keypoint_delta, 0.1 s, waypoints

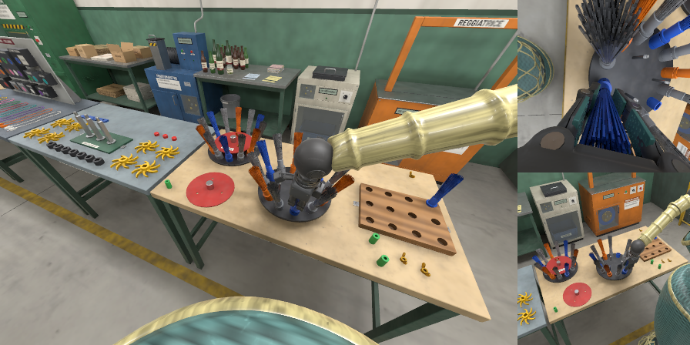R 127 466 392, 4 95 31, 50 -29 82, 26. Base. Camera 627, 0 67 75, 100 0 0

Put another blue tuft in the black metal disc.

R500509503514493521488508479 B500500500
